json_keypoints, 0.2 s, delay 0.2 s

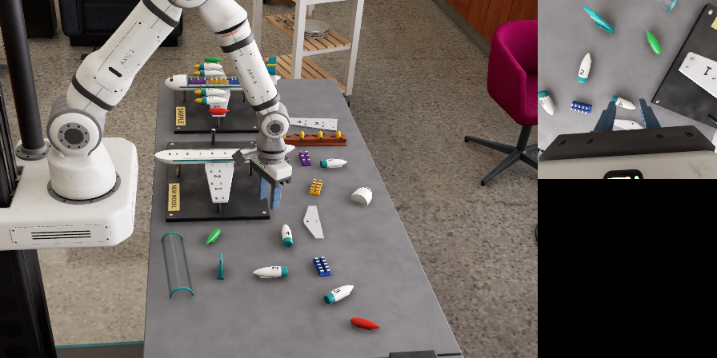R 494 8 136, 0 1 -100, -46 89 1, 40. Base. Camera 288 -1293 1073, 13 82 -55, 99 -12 5
{"arm": {"points": [494.3, 7.4, 256.5, 508.3, -18.3, 136.3, 480.5, 34.9, 136.7]}, "base": [0.0, 0.0, 0.000]}

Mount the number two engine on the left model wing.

{"arm": {"points": [489.0, -100.1, 207.5, 491.5, -130.0, 87.5, 487.2, -70.2, 87.6]}}
